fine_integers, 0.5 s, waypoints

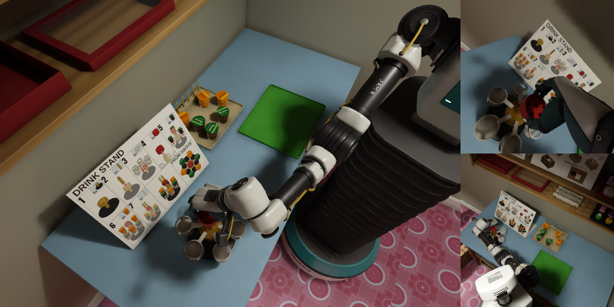R 634 -310 1008, -1 0 -100, 39 -92 0, 50, tips 14 13 124, 24 78 125, 6 78 125, -10 43 56, -22 42 51. Base. Camera 773 -82 1745, -38 -38 -84, -71 70 0
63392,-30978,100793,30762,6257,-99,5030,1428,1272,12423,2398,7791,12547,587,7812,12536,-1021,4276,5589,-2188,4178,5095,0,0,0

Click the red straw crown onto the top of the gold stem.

63374,-30948,101035,30779,6283,-139,3737,1497,1527,12432,2407,7714,12550,596,7730,12547,-1059,4229,5566,-2145,4177,5084,7,1,2
